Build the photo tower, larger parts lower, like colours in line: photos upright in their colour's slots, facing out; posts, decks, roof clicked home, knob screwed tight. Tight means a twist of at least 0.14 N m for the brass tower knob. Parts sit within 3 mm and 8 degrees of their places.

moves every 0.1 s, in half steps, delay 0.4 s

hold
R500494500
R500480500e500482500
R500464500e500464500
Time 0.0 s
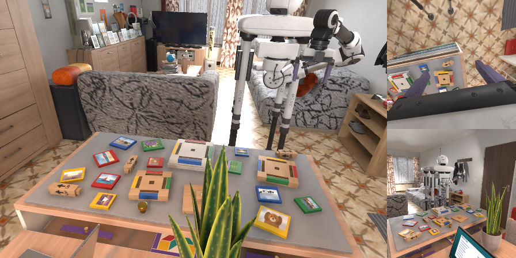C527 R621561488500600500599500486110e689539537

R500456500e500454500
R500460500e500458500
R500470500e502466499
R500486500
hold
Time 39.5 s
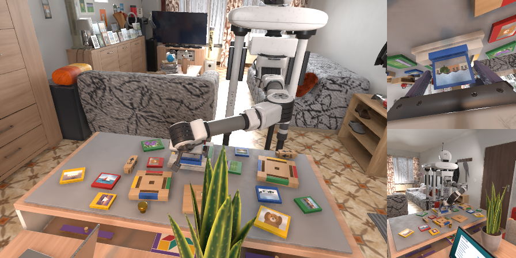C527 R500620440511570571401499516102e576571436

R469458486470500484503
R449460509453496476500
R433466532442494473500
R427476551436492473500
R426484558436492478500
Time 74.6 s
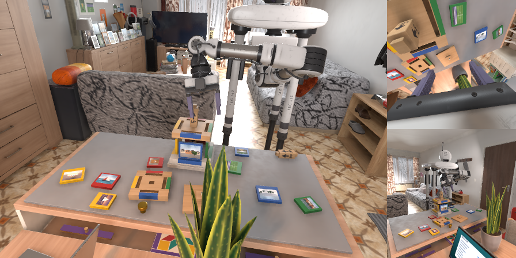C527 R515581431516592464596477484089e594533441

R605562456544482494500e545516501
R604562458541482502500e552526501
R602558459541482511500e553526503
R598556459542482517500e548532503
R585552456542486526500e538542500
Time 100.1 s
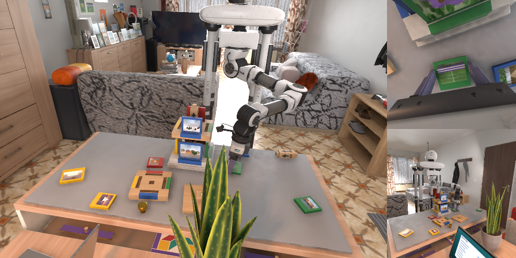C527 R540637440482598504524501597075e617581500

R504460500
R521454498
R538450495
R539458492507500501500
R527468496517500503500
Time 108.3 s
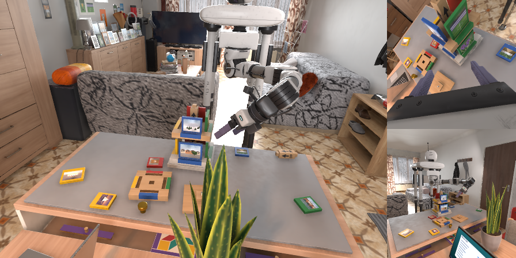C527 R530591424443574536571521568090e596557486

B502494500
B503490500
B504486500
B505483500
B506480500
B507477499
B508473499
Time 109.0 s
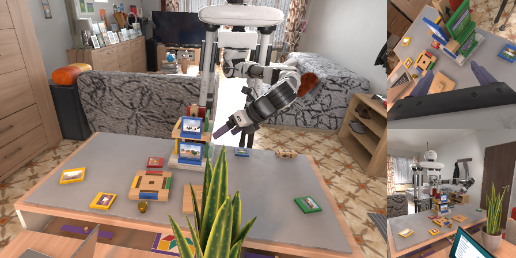C527 R527591424443574536571521568090e593557486

B508470499
B509468500
B510466500
B511463500
B511461499
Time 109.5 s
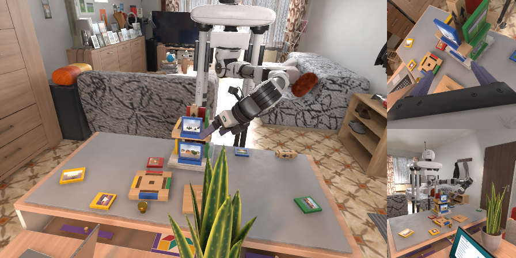C527 R516591422443574536571521568090e582557485

B512459499
B512458500
B513456500
B513455499
B513454499
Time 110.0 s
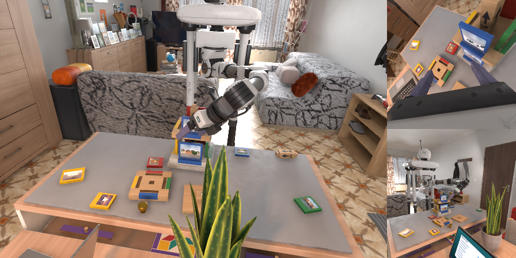C527 R496591420443574537571521567090e563557483

B513454500
B514453500
B514453499
B514453499
B513454499
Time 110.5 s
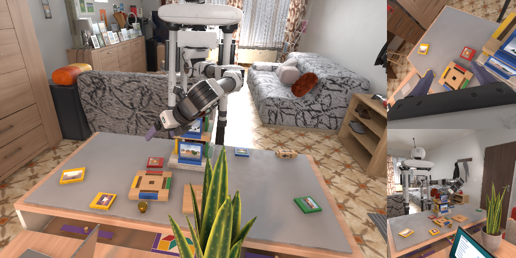C527 R472591418444574537571521567090e538557480

B513454500
B513455500
B513457500
B512458499
B511460499
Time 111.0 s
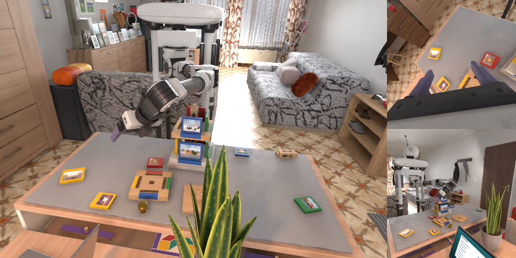C527 R446591415444574537571521567090e513557477

B511462499
B511464500
B510466500
R500500500 B509468500
B508471499
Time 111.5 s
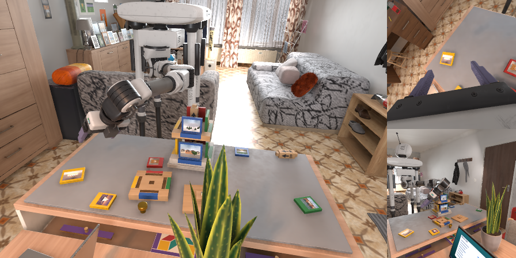C527 R422591413444574537571521567090e489557475

B507474499
B506478500
B506481500
B505484500
B504487500
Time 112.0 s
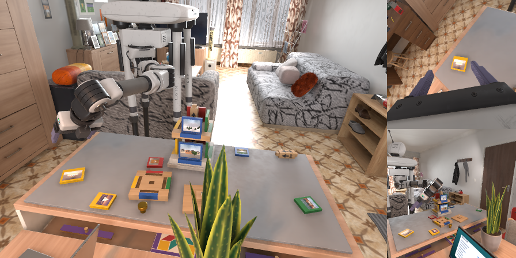C527 R404591411444574537571521567090e471557473

B503491500
B502494500
hold
hold
hold
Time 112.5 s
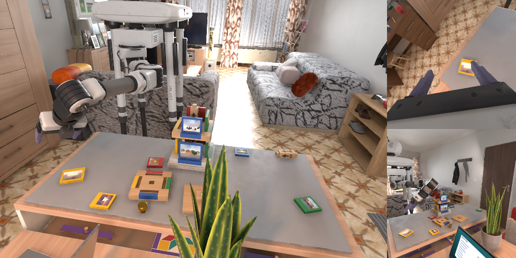C527 R394591410444574537571521567090e461557472

R501514506501508497500
R502532513501516493500
R501556520500528487500
R502574528502536481500
R506588535503544479500
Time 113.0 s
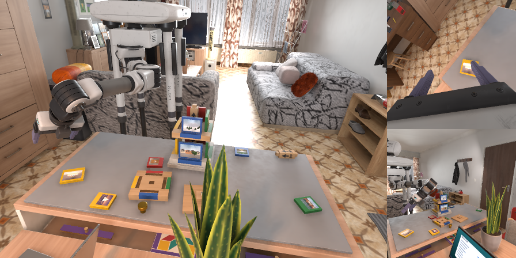C527 R392591410444574537571521567090e459557471

R506592535505546478500
R504582527505536482500
R503566514502520490500
R503546505500508496500
R501532502
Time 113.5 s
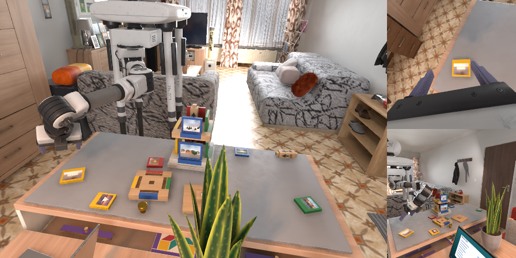C527 R393606415465579550588510546090e452562468

R500516500
hold
hold
hold
hold
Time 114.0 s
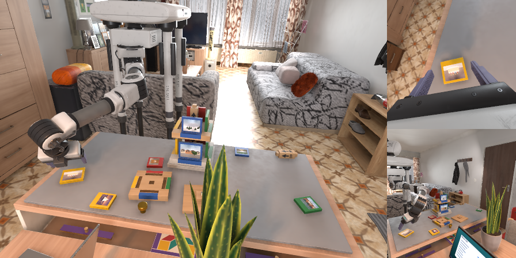C527 R394622419482581556596501529090e446568466

hold
R499498498
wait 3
R498514501
R498528501500498500500
R498542501
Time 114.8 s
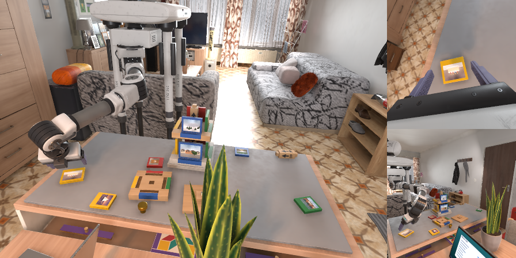C527 R394622419481581556596501530090e446568466

R500544500
R501540502
R500532500
R500522500
R500514500500500500460
R500506500500500500460
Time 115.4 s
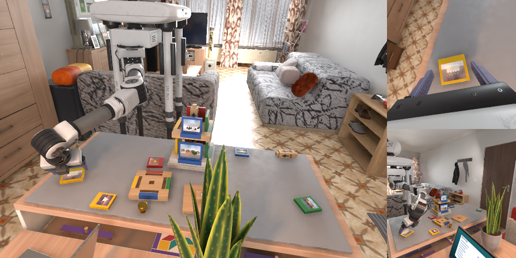C527 R394630419481581556595501530090e445572466

R500502500500500500460
hold
R500500500500500500460
R500500500500500500490
R500496500500500500490
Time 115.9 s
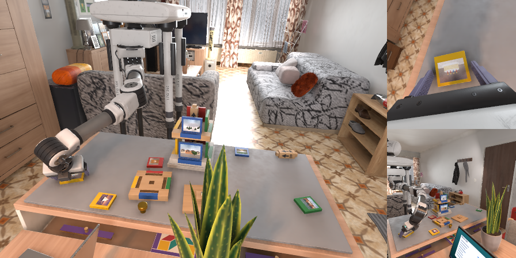C527 R394635419481581556595501531090e445575466

R500480500500500500490
R503462501497502499500
R522452500488504495500e535454508
R547450500478506486500
R572448503467504478500
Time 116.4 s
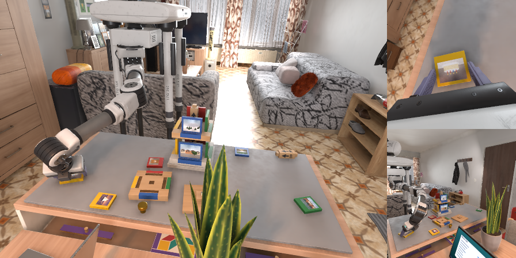C527 R394635419481581556595501531074e445575466

R586446507460500473500
R597446513458492469500
R602448517459484466500
R602450522458478465500
R602450526457474466500
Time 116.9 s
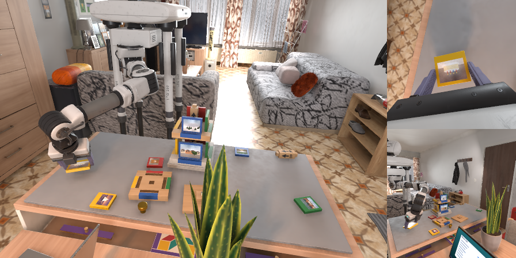C527 R405622420493591540596495528074e456562470

R605450533457470467500e569442582
R605450538457468467500e571476581
R605452542458464469500e565490579
R603452548461460470500e558490578
R605450556464458471500e546476580
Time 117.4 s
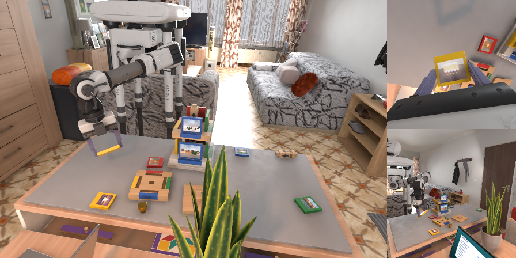C527 R431609425519598503585482549074e478540487

R605450560465456470500e532462580
R604450567468456471500e530476576
R602448573472456469500e532494571
R601448575475458468500e533508568
R596452574478462468500e523504562
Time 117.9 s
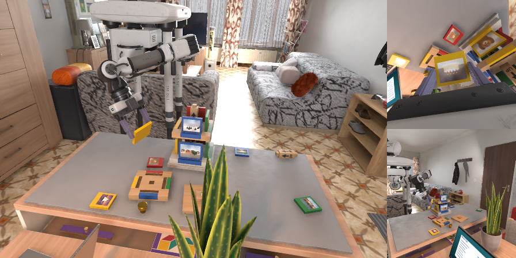C527 R459597437547586481558486580074e495534509

R574474555483470475500e519512544
R550500534489480481500e512514521
R525522515495490489500e508516503
R507528505
R498520501
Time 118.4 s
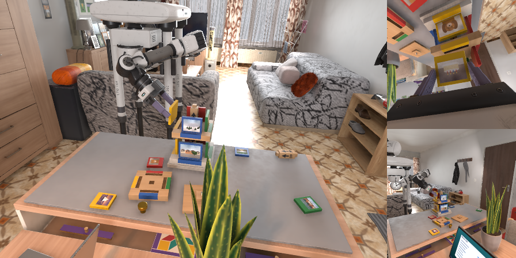C527 R485584456574565484523498597074e503532528

hold
hold
hold
R502500499
R504502498
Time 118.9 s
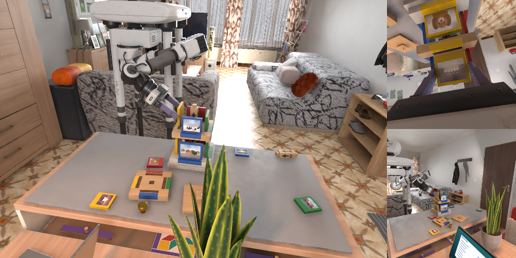C527 R490588459579559487516500599074e505535530

R504508498
R502512499
R499514498
R497512499
R497514499
R500514500
R500514500
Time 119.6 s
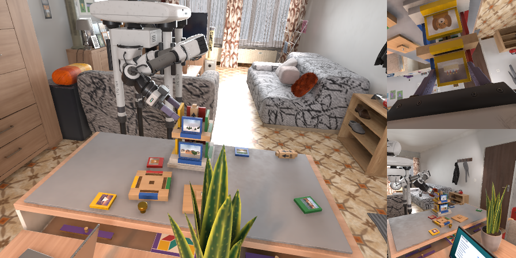C527 R490590458579560487516500599074e505535530

R500510500e499490503
Re496486500
hold
hold
hold
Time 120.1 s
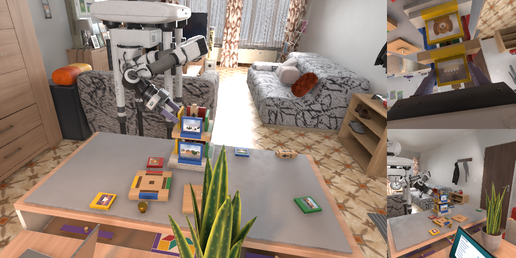C527 R490593458579560487516500599074e505537528

hold
hold
R500500500500500500512
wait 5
R492494502
R477482502
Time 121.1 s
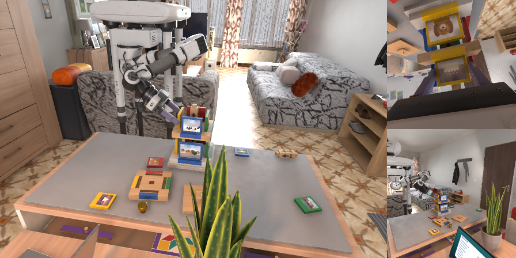C527 R490594458579560487516500599074e505535528

R474458497496498500500
R488432484488492503500
R514414469477482507460e494486505
R542406458464470509460e503504507
R563412456453460509460e504504509
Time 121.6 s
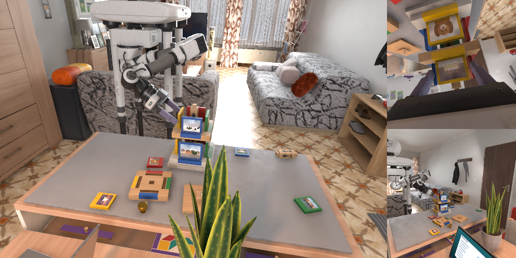C527 R488592458579560487516500599086e504534527

R578422460447454510460e500490513
R585438465444452509500
R590454474443452510500
R595472485442450508500
R598490495442448508500
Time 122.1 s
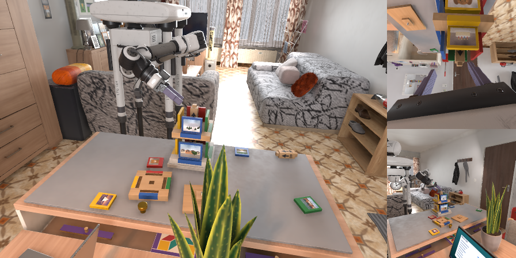C527 R493571450578561488496525597068e503532529

R597504502441450506500e515524526
R596518509441450506500e514520533
R596528515443450506500
R596540520444450505500
R595550523445452502500
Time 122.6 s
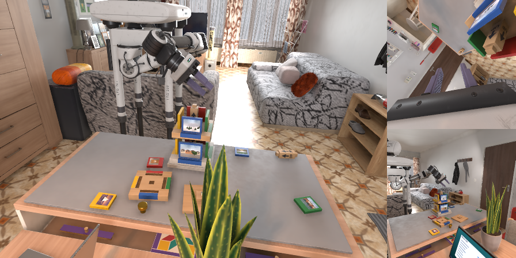C527 R517561444577564491454564561043e506535533

R595556525447454501500
R594558528447454501500
R594562530449456500500
R596568529448456499500
R595570527450458498500
